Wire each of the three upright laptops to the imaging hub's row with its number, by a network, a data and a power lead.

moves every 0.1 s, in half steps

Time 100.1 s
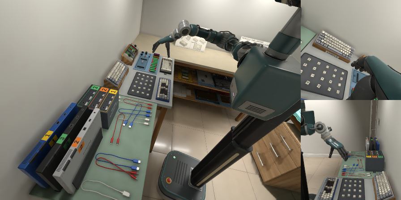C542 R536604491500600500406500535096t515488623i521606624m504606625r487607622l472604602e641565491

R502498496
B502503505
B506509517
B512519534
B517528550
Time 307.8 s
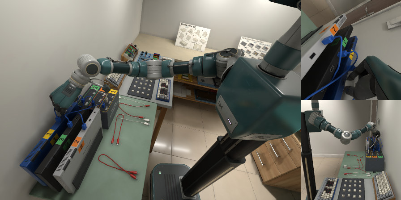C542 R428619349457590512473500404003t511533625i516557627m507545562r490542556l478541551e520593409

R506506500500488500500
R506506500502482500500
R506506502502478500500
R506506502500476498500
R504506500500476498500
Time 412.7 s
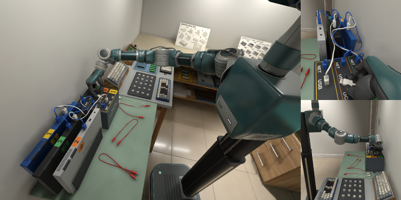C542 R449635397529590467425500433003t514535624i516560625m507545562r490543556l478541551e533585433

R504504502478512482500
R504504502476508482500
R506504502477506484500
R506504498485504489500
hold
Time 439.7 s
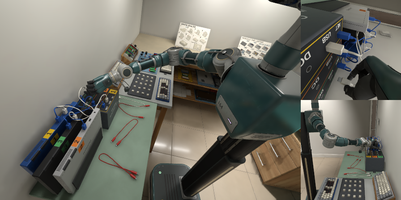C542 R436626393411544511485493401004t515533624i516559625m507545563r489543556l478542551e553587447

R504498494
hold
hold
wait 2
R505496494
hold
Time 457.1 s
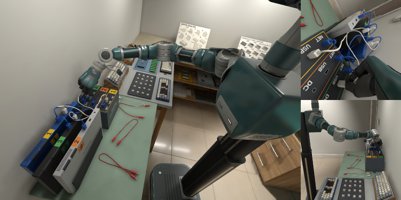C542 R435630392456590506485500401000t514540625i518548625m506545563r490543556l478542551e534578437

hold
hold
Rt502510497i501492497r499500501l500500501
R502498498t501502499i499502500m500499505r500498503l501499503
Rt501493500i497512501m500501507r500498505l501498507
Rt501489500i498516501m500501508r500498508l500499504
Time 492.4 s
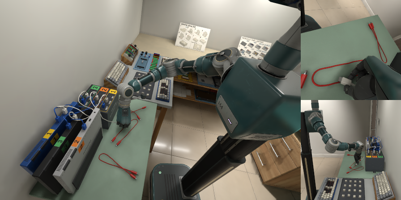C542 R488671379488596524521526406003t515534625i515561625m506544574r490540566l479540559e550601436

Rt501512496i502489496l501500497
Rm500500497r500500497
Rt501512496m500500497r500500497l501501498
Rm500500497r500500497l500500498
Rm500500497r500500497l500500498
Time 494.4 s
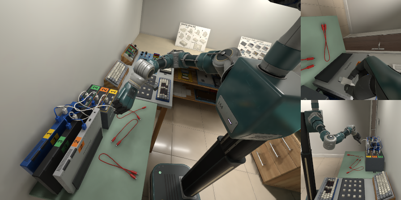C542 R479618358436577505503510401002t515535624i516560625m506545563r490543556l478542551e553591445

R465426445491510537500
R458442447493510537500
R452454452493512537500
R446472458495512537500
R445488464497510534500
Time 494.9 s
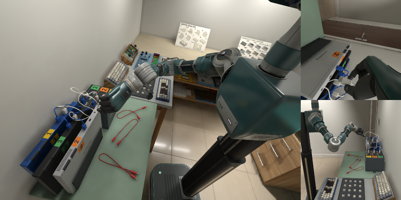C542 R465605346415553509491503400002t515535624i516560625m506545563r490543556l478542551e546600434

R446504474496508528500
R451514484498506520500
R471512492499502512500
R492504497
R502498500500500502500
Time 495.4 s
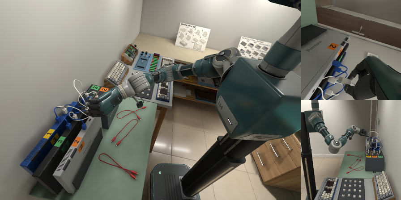C542 R456606344410542511488500401002t515535624i516560625m506545563r490543556l478542551e545606428

hold
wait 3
R504500498
hold
R504500496
hold
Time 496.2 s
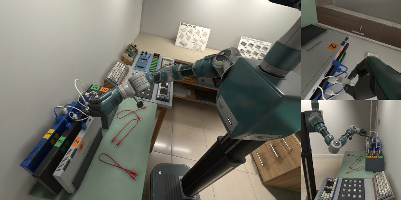C542 R456606344410542511488500401002t515535624i516560625m506545563r490543556l478542551e545606428

hold
hold
R500512500498500500500
R500524500494500498500
R500530500494500498500
R500526500494500498500
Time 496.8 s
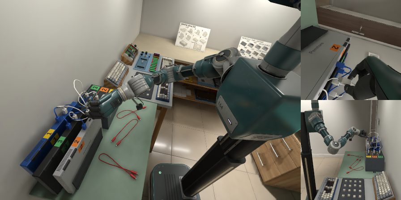C542 R455611344410543510488497401002t515535624i516560625m506545563r490543556l478542551e547608428

R502522498
R502518498498500500500
R502512498
R502508498
hold
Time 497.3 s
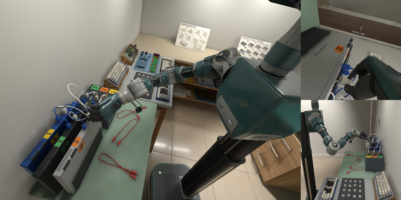C542 R455615344410543509488495401002t515535624i516560625m506545563r490543556l478542551e549610427

R502500498
hold
hold
R504502498
R504504500500500502500
R504504500500500504500
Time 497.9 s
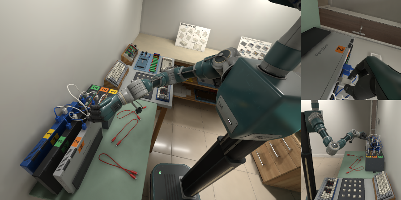C542 R455616344410543509488495401002t515535624i516560625m506545563r490543556l478542551e550610427

R502504498
R504504498500500504500
R504506498500500504500
R504506498500500504500
R504508498502500504500
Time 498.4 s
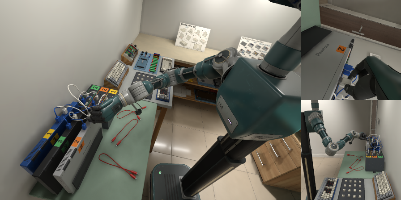C542 R456617344409539509488495401002t514536624i516560625m506545563r490543556l478542551e551612427

Rt504518493i503483494
hold
R502504498500500500500
hold
hold
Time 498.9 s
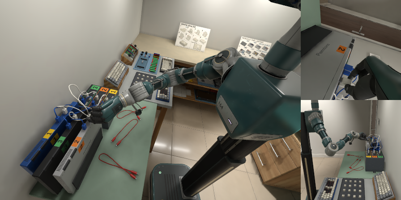C542 R456617344408538509488495401002t514536624i516560625m506545563r490543556l478542551e552613427

R502500498499502486500t504516495i503485495
R500498498498502472500t503513496i502488496
R498498498497500466500t503510497i501490497
R498498500497500466500t503509497i501491497
R500498500497500466500t504508498i501492498
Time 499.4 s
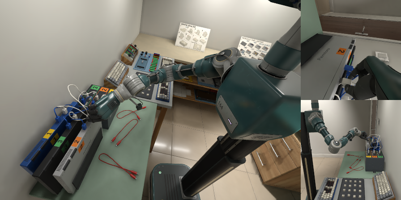C542 R455617344420559509486495401002t515536624i516561625m506545563r490543556l478542551e545606428

R500498500497502464500t504507498i501493498
R498496498497502464500r500500501
R498496498497500466500t502506498i501493498m500500501
R498496498497500468500t501506498i501494498r500499501l501499501
R498496498497500466500r500499501
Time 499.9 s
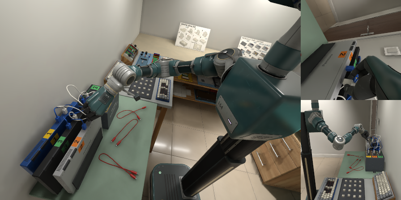C542 R455617344442581507484497401003t516536624i515561625m506545564r490543557l479541552e536599426

R498496498497502466500t501505499m500499501
R496496498497502466500m500499502r500500501l500500501
R496496498497500468500i501494499
R498496498498500470500
R500496498498500480500t500506498
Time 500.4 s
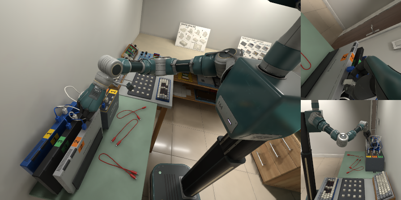C542 R455617344467594505483499401003t516535624i516561626m506544565r490542558l478541553e529594421

R502498498i501493498
hold
hold
hold
R502500498500502500500t500508498i501492498m500500501r500500501l500500501
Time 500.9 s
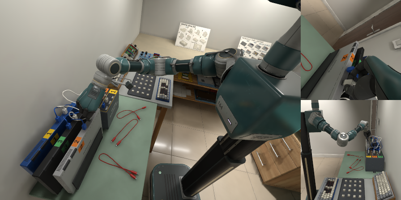C542 R455617344469595504483499401002t515535624i516561625m506544566r490542558l478541553e528594420

Rt501514495i502486495
R504502498500504500500t502520493i503480493m500501499r500500499l501500500
R506502498i504480492m500501498l501500498
R506502498m500501498r500501498
R504504498502502500500t502519493m500500498l500501498
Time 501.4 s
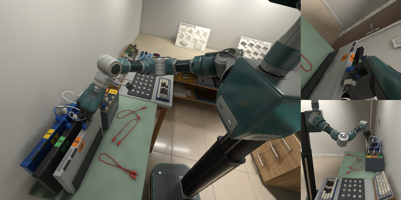C542 R455617344469595505481499402001t514536624i518560625m507545564r490543557l479541552e528594421

Rr499501499
hold
R502502500500500500500
hold
hold
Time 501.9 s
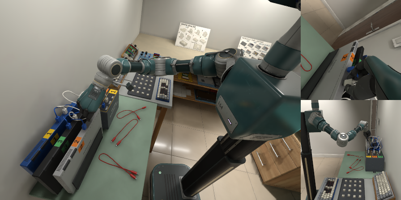C542 R455617344469595505480499402001t513537624i518560625m507545563r489543556l478542551e528594421

R502500500498506500500t504517494i501482493r500500499
R502500500496512500500t504516494i501483494
R504500500496516500500i501484494
R504502500494518502500t503515495
R502502500496514502500i501484494
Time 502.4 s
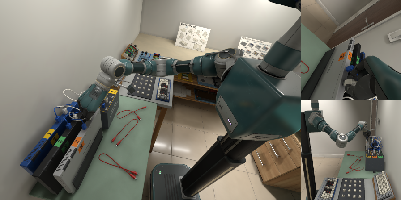C542 R456617344468595505469495405001t513536624i517561625m507545563r490543556l478542551e530596422

R502502498498510500500t503514495i501485495
Ri502485495
R502502498
hold
hold
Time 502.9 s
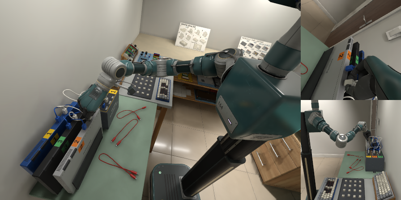C542 R456617344469595505466494406001t513536624i516561625m507545563r490543556l478542551e530596422

R504504498498504500500t504518494i503481493
R504504498496506500500t504519493i503480492
R504504500500498500500
R502504500504488500500
R502506498506498500500
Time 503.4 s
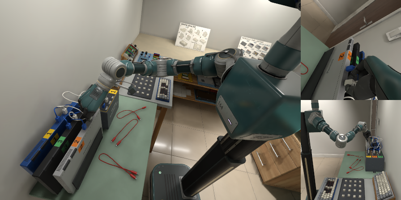C542 R456618344469595505468494405001t513536624i515560625m507545563r490543556l478542551e531596422

R502504498506512500500
R502504498502510500500
R502502500498498500500
R502502502496494500500
hold
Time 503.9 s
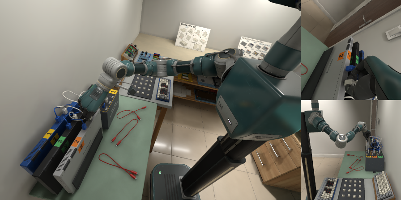C542 R456618344468595505465493406001t513536624i515560625m507545563r490543556l478542551e531597422

hold
hold
R502504500500496500500t504523490i504477490
R502506500500494500500t506534483i507467482
R500510502t507535482i505465481
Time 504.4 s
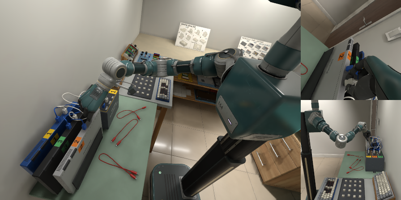C542 R456618344468595504468493406000t510538623i520559625m507545563r490543556l478542551e531597422

R502516504498500498500t508533483
R498520506498502500500
R497526508498502500500
R497530510496500500500
R497526510496500498500
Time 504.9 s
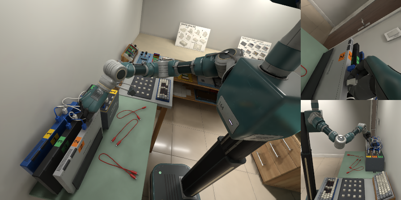C542 R456620344467594499468488406000t507539622i516560625m507545563r490543556l478542551e533598423

R501522508504504498500
R500516504512508497500
R500510502510504497500
R500502500504496498500
R502500502
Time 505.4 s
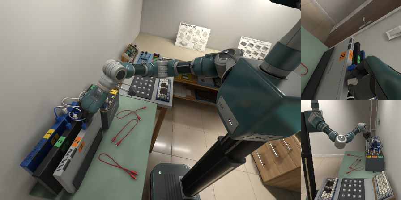C542 R456620344469595503467492406000t507539622i516560625m507545563r490543555l478542551e532598423

hold
R502502502
hold
Rt511530486i506467483
R500500502500500496500t511524490i505472487
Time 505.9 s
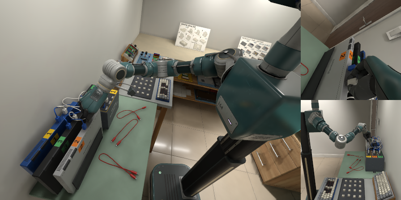C542 R456620344469595503467492406000t507539622i516561625m507545563r490543556l478542551e532598423

R502500500495500492500t510520492i504475490
R502500502495500488500t509518494i503478492
R502500502495500488500t509516495i503480493
R502500500495500490500t509515495i503481493
R502502500495500490500t509514496i503482494
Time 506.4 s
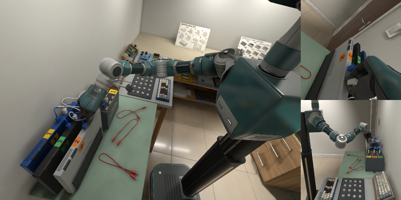C542 R456620345477597497466490406000t508539623i515561626m507545563r490543556l478542551e531597422

Rt508513496
R502502500i503483494
hold
Rt508512497i503484495
Rt508510498i502486496
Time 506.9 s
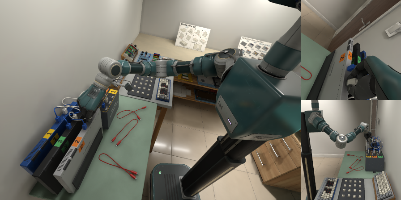C542 R456620345479598497466489407000t508538623i516561626m507545563r490543556l478542551e531597422

Rt507507499i501489497
R502500500t507505499i500491497
Rt506505499i500492498m500500502r500499502l500499501
R502498498t506504499i501493498m500500503r500499503l501499502
R502496498t504503499m500500504r500499503l501499503
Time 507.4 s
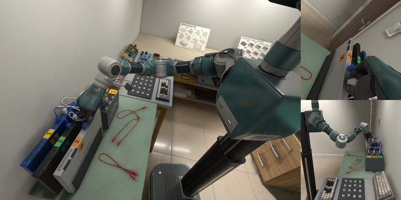C542 R456619345479598497466490407002t512537624i515563626m507544565r490542558l478541552e531597422

R500496498i501493498m500500504r500499503l501499503
R500496500t503503500m500499504r500499503l500499503
R502496500t502503500i500494499r500499503
R502496498t502502500m500500503l500500502
Rr500500502l501500502
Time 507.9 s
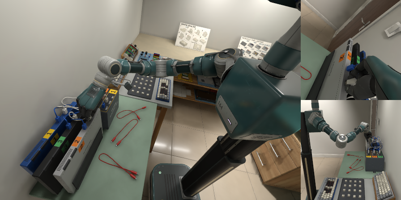C542 R456619345479598497466490407002t513536625i515563627m507543570r490541562l478540556e530597421

Rt502503499m500500502r500500502
R502498498
hold
hold
R502498500500494500500m500500501
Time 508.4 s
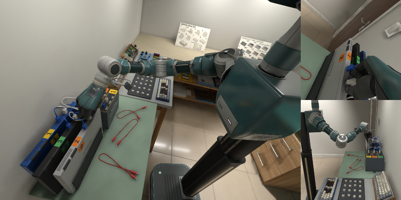C542 R455619345479598497466490406002t514536624i515562627m507543571r490541563l479540557e530597421

R500496500500490500500l500500501
R500496498500488500500
R500496498500488500500
R500496498500486500500
R500494498500488500500
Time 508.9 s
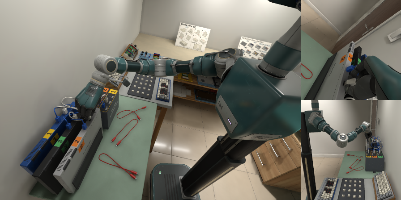C542 R455618345480598494477490403002t514536624i515562627m507543571r490541563l478540558e529596420

R502496498500492500500
hold
hold
R504500498500508500500t501505499i501493498r500500501
R504502496500516500500t502509498i502488497m500501499r500500499l500500499
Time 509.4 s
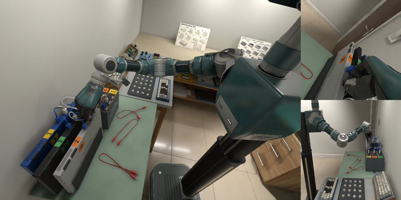C542 R455618345480598494476490403002t514536625i515562627m507543571r490541564l478540558e529595420

R506504496500516502500t502511497i502487496m500500497r500500497l501500498
R506504498500512504500
R506504498500508506500m500500497r500500497l501501498
R508504497502504506500m500500497r500500497l500500498
R508502497502502506500m500500497l500500498
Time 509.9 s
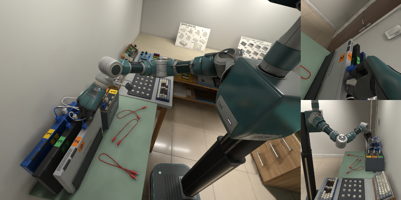C542 R456619345476597497469489406001t514536625i515561626m507543567r490541559l479540554e531597422

R508502497m500500497r500501497l500500498
R506502498500500502500
Rm500501498l500501498
hold
Rm500501498r500501499
R502498498t502512496i502487496l500501499
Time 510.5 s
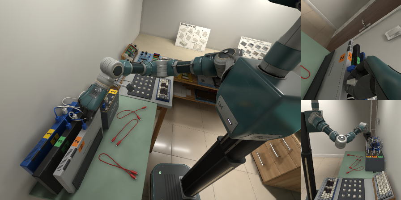C542 R456619345474597497469489406002t513536625i515561626m507544564r490542556l478541552e532597422

R498488496502498498500t503513496i503486495
R496478494504498498500
R502472494506496498500i502486495
R514470495506494496500t502514496
R534470497506490496500
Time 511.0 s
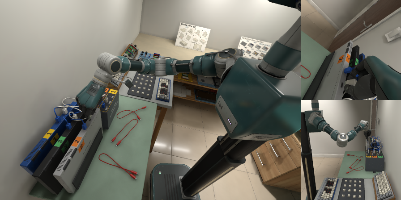C542 R456614344477597500471493405002t515535625i516560626m507545563r490543556l478542551e528594421

R550470500508486495500
R567478507508482495500
R577488510507478493500
R582504517505478494500
R580522526504480494500
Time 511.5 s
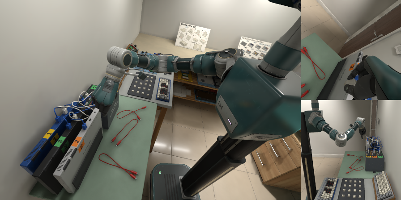C542 R473610347481598502487500401002t515535625i515560626m507545563r490543556l478542551e532592427

R575542536502482494500
R568560545501482492500
R558574549499482492500
R548584550499484492500
R538592549499488492500
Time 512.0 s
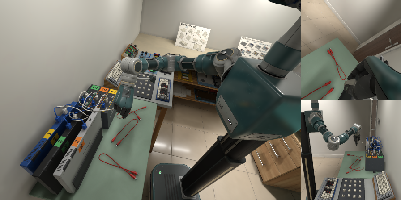C542 R490627359487599500503500400002t515535625i515560626m507545563r490543556l478542551e548595439

R530594548502490494500
R520594545502490494500
R511590541502492494500
R505586536502494494500
R502578530502494496500
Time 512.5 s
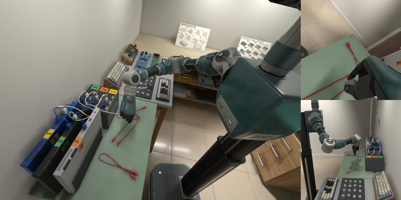C542 R494651370493600500511500401002t515535625i515560626m507545563r490543556l478542551e557599442

R500568524
R496558520500498498500
R495546514
R497536508
R498526504502500500500
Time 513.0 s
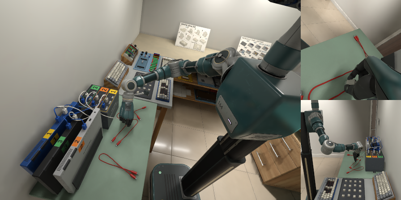C542 R493666376495600499513500401002t515535625i515560626m507545563r490543556l478542551e558603440

R498520502502500498500
R498516500
R498512498
hold
R500500498
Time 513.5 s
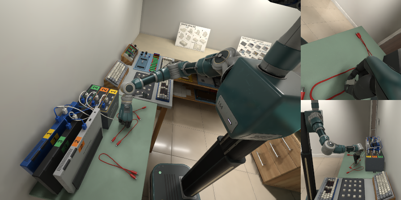C542 R492670376496600500513500401002t515535625i515560626m507545563r490543556l478542551e557605438

hold
hold
R506500500
R508502499
R508506499e500494504
R504506500
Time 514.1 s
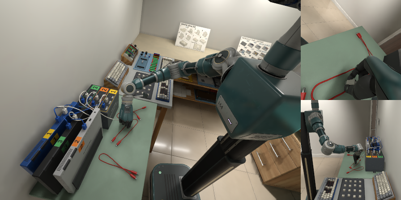C542 R493671376496600500513500401002t515535625i515560626m507545563r490543556l478542551e558604438

R500504498
R498502496
R498502496
R500500498
hold
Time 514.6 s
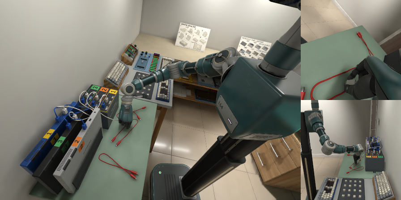C542 R493671376496600500513500401002t515535625i516560626m507545563r490543556l478542551e557604438

hold
R500498500t501512496i502488496m499500501
R498496500t501505498i501495498m499499504r499500503l500500502
R494492498t501496499i500503499m500499509r500498508l501497505
R492484497t500493500i499505500m500499506r500498508l501497507
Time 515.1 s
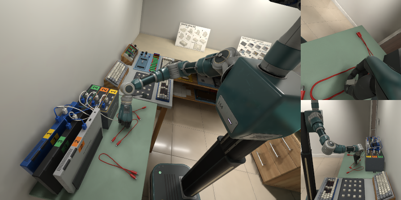C542 R492671376496600500513500401003t515534625i516561625m506543567r490542559l478541553e556604438

R490476497t500493500i499505500r500499504
R490470497m500500502r500500503l500500504
R490472497i500501500
R494478496t501500500m500500502
R498486496m500500502
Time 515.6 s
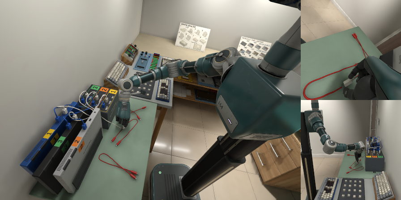C542 R489665376496600500513500401012t515527625i515566625m507543572r490541565l478539560e554603438

Rm500500502
R502498498
Rm500501501
R502496498502500502500t500501500
R505482492509498507500i500498500
